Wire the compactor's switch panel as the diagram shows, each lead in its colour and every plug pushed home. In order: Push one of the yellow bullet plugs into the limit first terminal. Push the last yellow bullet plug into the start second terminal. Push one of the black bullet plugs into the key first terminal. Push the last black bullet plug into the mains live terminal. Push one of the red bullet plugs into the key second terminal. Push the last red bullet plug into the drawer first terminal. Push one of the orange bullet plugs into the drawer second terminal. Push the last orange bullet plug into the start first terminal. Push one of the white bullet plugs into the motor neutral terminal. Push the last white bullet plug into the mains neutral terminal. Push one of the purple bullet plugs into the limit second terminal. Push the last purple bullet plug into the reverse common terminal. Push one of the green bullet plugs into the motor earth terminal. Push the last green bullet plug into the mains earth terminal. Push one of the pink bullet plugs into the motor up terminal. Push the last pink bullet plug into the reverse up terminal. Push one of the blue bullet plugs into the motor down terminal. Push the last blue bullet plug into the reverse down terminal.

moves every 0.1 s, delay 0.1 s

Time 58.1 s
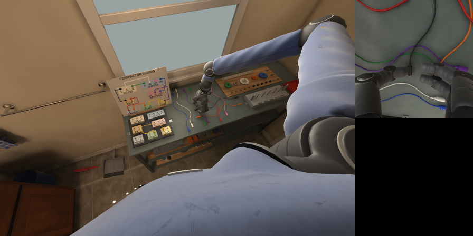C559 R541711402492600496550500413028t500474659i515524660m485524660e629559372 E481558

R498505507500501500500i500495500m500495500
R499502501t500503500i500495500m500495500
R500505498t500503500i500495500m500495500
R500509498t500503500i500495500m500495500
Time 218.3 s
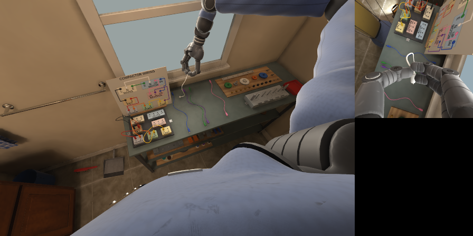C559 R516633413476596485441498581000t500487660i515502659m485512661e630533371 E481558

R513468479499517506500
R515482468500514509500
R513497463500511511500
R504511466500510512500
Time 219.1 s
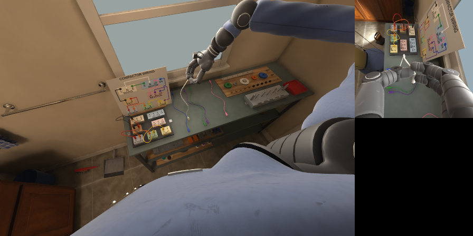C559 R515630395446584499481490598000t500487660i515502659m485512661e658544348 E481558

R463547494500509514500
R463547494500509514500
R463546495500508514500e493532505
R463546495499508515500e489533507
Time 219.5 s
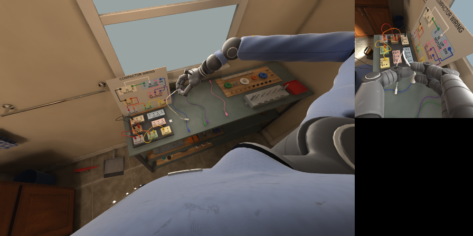C559 R500650393432573505496489599000t500487660i515502659m485512661e657556349 E481558

R462546495499508515500e487536508
R461545494499508515500e483541509
R458542491498507515500e479545510
R456535489498507514500e475546510
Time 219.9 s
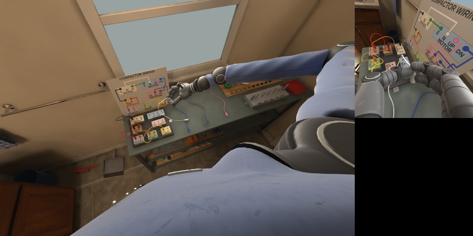C559 R485666392420560511508492599000t500487660i515501659m485512661e650570354 E481558

R453528486499506513500e472546510
R452522484499505511500e470543510
R455519486499503509500e469538510
R463519492500502505500
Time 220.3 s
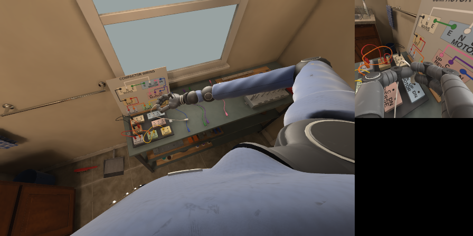C559 R463679387411543516517499598000t500487660i515501659m485512661e638588359 E481558

R474520498501501502500
R483521503
R489520508
R493518508
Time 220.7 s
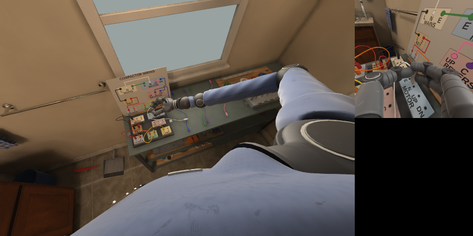C559 R454688388410540517518500598000t500487660i515501659m485512661e628599362 E481558

R494514507
R496510505e492504503
R497505502
R498501500
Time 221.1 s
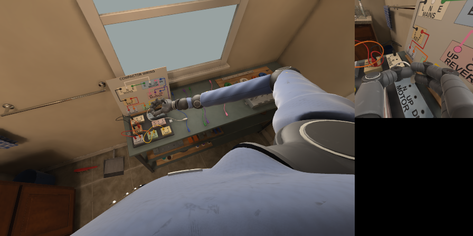C559 R452693390410540517518499598000t500487660i515501659m485512661e623603363 E481558

hold
hold
R498504495
R497508491
R497508493
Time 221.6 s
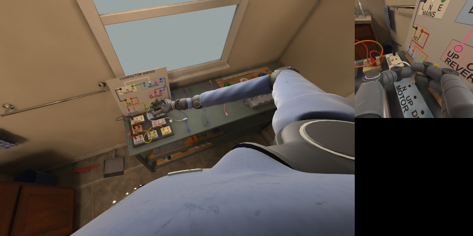C559 R451695390410540517518499598000t500487660i515501659m485512661e623604363 E481558

R498504497
R498503499
R497504499
R497504499
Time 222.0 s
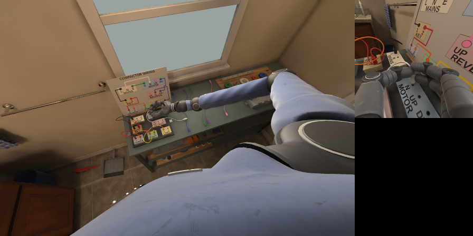C559 R451697389410540517518499598000t500487660i515501659m485512661e621606363 E481558

R497504499
R499505499
R501507498
R505509498
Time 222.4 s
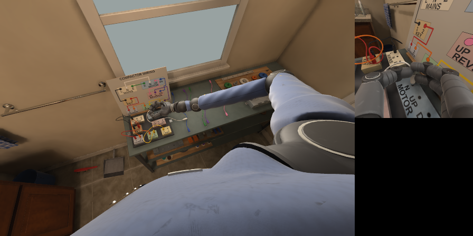C559 R450699389410540517518499598000t500487660i515501659m485512661e620607363 E481558

R509510497e504501497
R511512497e505501496
R512514497e505503495
R510515497e504504496
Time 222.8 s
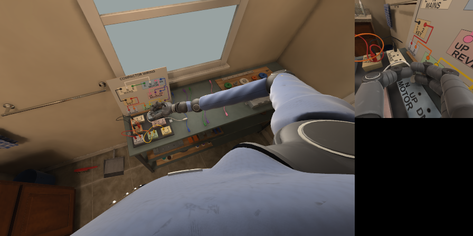C559 R452700389410540517518499598000t500487660i515501659m485512662e622607363 E481558

R506511498
hold
hold
R502506498t500519485i500489492m500481488
R500502498t500508492i500502497m500493493
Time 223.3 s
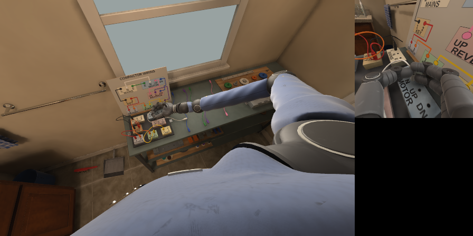C558 R453701390410539517518499598000t500487660i515501659m485512662e622607363 E481558

R500501498500500499500t500493499i500517501m500507498
Rt500488499i500521502m500512499
Rt500486500i500523504m500514500
Rt500491500i500512501m500508500
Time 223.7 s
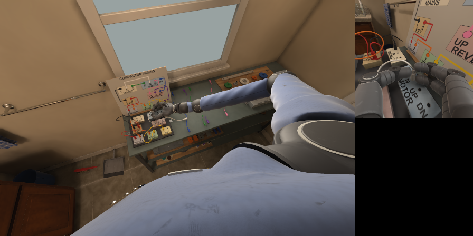C559 R453701389410540517519500598005t500484658i515509657m485514659e622607362 E481558

Rt500498500i500504500
hold
R500498499m500499500
R502496499
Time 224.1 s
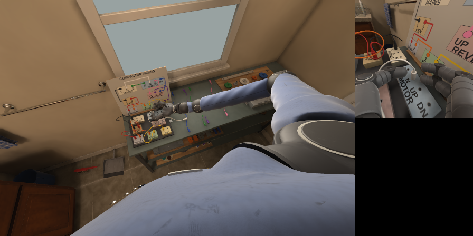C559 R453701388410540517518499598028t500474659i515525660m485525660e622607362 E481558

R504491498
R508483497
R512474497500500499500e516481499
R514464496500500498500e520473499
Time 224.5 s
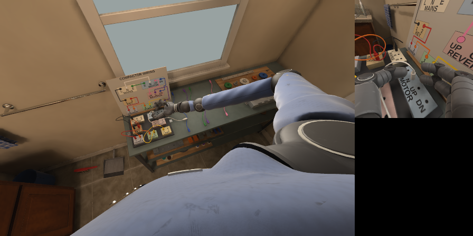C559 R456696388410540517519499598028t500474659i515525660m485524660e625605361 E481558

R516459496501499496500e523467499
R521466495502498489500
R526476494503496481500
R531487493504494474500
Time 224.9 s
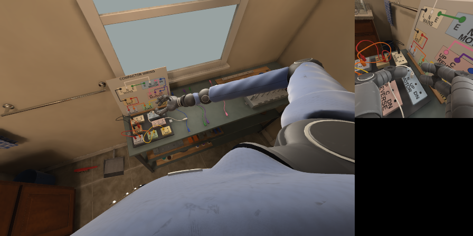C559 R465682386415550517517495598028t500474659i515525660m485524660e634591361 E481558

R535498493504492470500e496457516
R539505493504490466500e483457524
R542509493502489463500e469460531
R545511492501488462500e457463535
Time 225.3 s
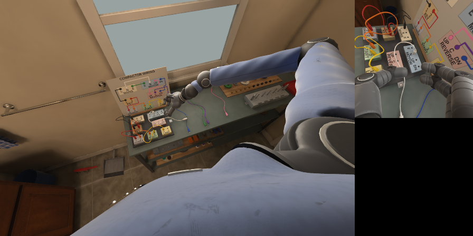C559 R479682384437577514504485599027t500474659i515525660m485524660e634574367 E481558

R548513493500487461500e446466538
R547516493498487464500
R543520493497488466500
R533525494497491473500
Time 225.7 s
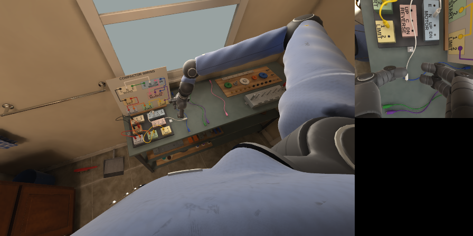C559 R503690380486599506476491597027t500474659i515525660m485524660e616561380 E481558

R522529496498494482500e457506516
R512532497499497489500e471515509
R504531498e483518504
R501526498
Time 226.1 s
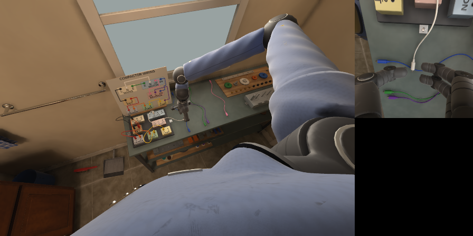C559 R512703379508600503467500595027t500474659i515525660m485524660e600563386 E481558

R500517498
R499509498
hold
hold
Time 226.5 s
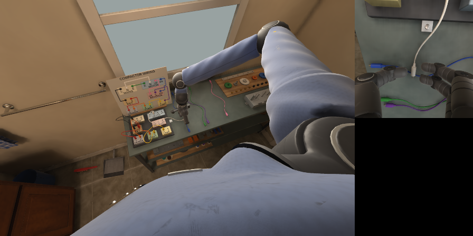C559 R512710379508600503468500595027t500474659i515525660m485524660e597569386 E481558

R499499499
R497504499500503500500t500505500i500495501m500496501
R495507498500505500500
R496505498500504500500i500495500m500495500
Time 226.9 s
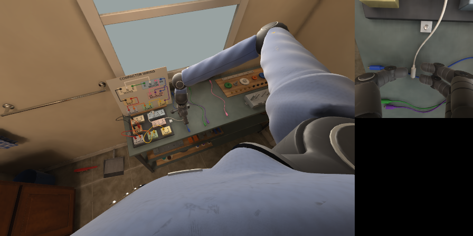C559 R511712379509600503470500595023t500477659i515522660m485522660e596570387 E481558

R498502499t500503500i500494500m500495500
R499506499t500503500i500494500m500495500
R500510499t500503500i500495500m500495500
R500508499t500504500i500494500m500495500
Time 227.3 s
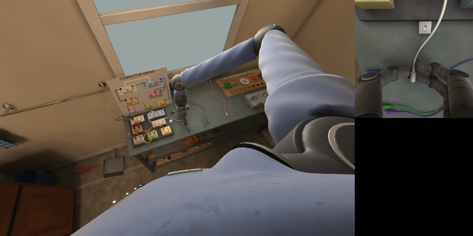C559 R510715379509600502473500596013t500481659i515516661m485516660e595572387 E481558

Rt500504500i500494500m500495500
Rt500504500i500495500m500495500
Rt500501500i500495500m500499500
Rt500502498i500499499m500498498
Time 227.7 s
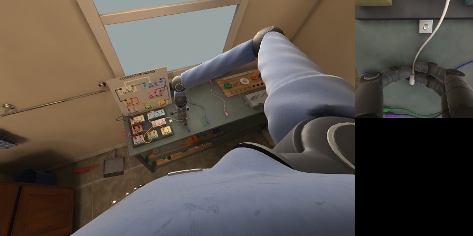C559 R510716379508600502472500596004t500484659i515509660m485512661e595574386 E481558

Rt500504497i500498498m500496498
Rt500504498
Ri500498499
Rt500504498m500495498
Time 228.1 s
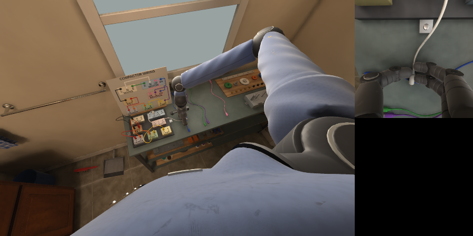C559 R510717379508600502472500596002t500485659i515508659m485512660e595574386 E481558

Rt500505497i500498499
Ri500497499
hold
Rt500506497m500494498
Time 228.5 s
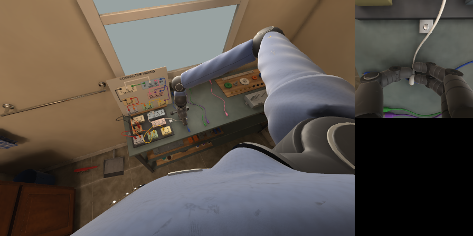C559 R510716379508600502472500596002t500485659i515507659m485511660e595574386 E481558

Rt500507496i500497498m500493497
hold
Rt500508496i500496498m500492497
Rt500508495
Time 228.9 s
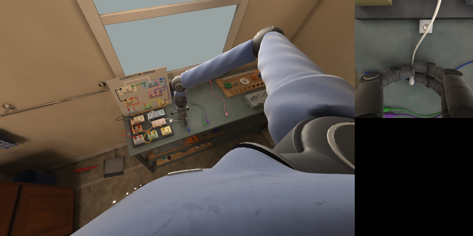C559 R510716379509600502472500596001t500485659i515506659m485511660e595574386 E481558

Rt500509495i500496498m500492496
Rt500510495i500495498m500491496
Rt500510494
Ri500495497m500490495
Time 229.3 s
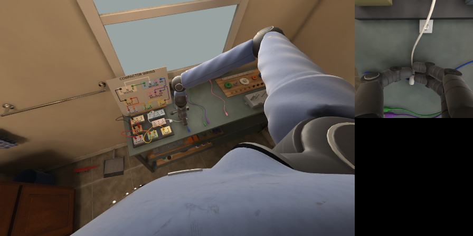C559 R510716379509600502472500596000t500486659i515505659m485511660e595574386 E481558

Rt500511493i500494497m500489495
R499498498t500512493
R499495498
R499491499t500513492i500494496m500488494
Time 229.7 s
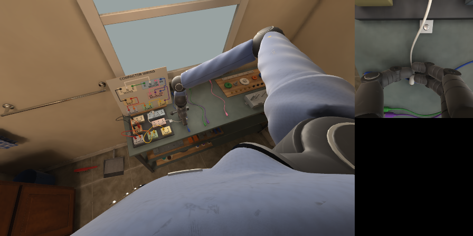C559 R510716379509600502472500596000t500486659i515504659m485511660e595574386 E481558

R499484499500500501500e505490500
R496478498500500502500t500514491i500493496m500487494e508486500
R490472498499501505500e513485498
R482468497499502509500i500493496m500486494
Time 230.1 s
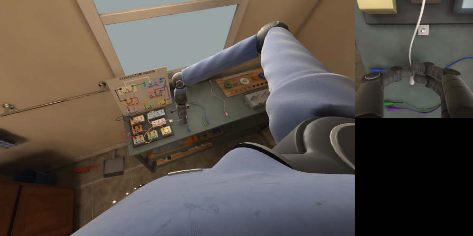C559 R510710379507600503472499596000t500487660i515503658m485510660e596569386 E481558

R472466497498502514500t500515489m500486493
R464465496498502518500t500516489i500492495
R460465496498503520500t500517489m500485492e533496487
R458465496497504521500
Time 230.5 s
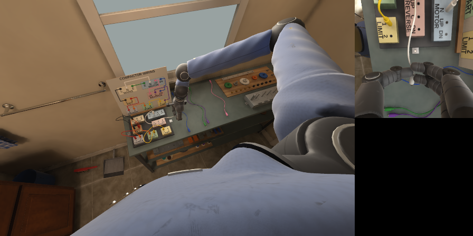C559 R496695377485599500476496597000t500487660i515502658m485510660e606565384 E481558

R457464496496503522500t500517488i500491495m500484492
R457466496497503522500
R456469496497503523500t500518487i500491494m500483491e525512485
R454474497496503523500e520516487
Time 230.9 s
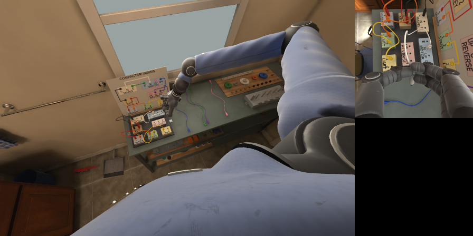C559 R477680376456590497483494598000t500487660i515502658m485510661e617566379 E481558

R452483500496503523500t500519486i500490493m500482490e512524489
R449493501496503523500e504533491
R447501502496503523500t500520486i500489493e497540492
R445506503495502523500e489544494
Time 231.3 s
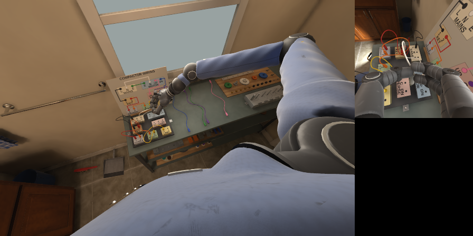C559 R456673376430571495488496599000t500487660i515502658m485510661e619574376 E481558

R445508503496502522500t500521484i500489492m500481489e483548494
R447510503497502520500e478547495
R452512502497502516500e474543496
R460514502498502512500t500522484i500487492m500480488e475535497
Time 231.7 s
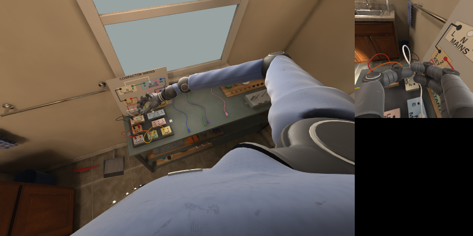C559 R433677378413549492491499600000t500488660i515502658m485510661e611593375 E481558

R471517500499501507500
R482519500500501503500
R491522500
R495523499t500519486i500489493m500482489
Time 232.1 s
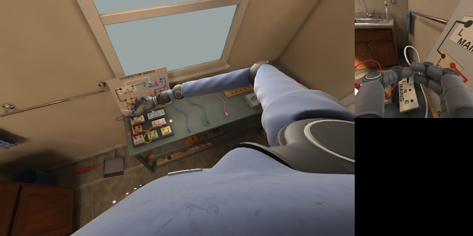C559 R422684379409541492492501600000t500488660i515502658m485510662e601604374 E481558

R497521499t500516489i500492495m500484491
R497518498t500513492i500494497m500487493e493509498
R497512498t500512493i500495498m500488494e494505500
R498507500t500512492i500495497
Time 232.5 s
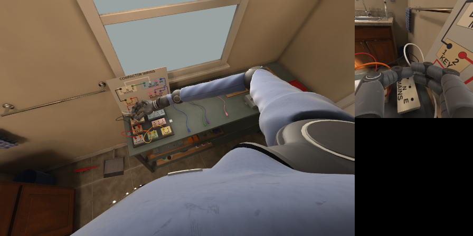C559 R421692379409541492492500600000t500488660i515502658m485510662e598609373 E481558

hold
hold
hold
R499499498
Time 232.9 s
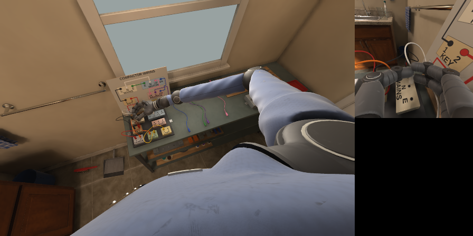C559 R420694379409541493492500600000t500488660i515502659m485510662e597610373 E481558

hold
R498503497
R498508496
R497509496
R497506497
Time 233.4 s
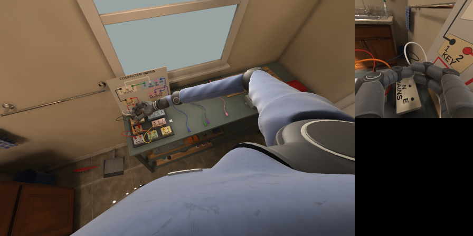C559 R420696379409541493492500600000t500488660i515502659m485510662e596611372 E481558

R496505498
R497504499
R499505499i500494496
R501506498t500514490i500492495m500486492
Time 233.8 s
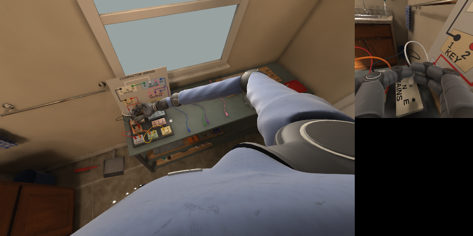C559 R419698378409541493492500600000t500488660i515502659m485510662e595613372 E481558

R505507497t500516489i500491494m500484491
R510509496t500518487i500489493m500482490
R514512495t500520485i500488491m500481488e509501496
R515515495t500522484i500486491m500479487
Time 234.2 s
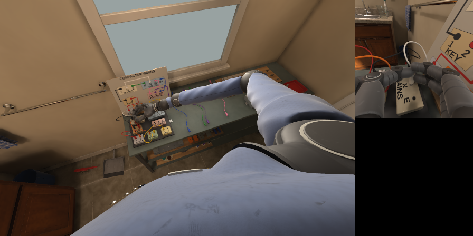C559 R420699378409540493492500600000t500488660i515502659m485510662e596614372 E481558

R515516495t500522483i500486490m500478486
hold
Rt500522483
R506514497
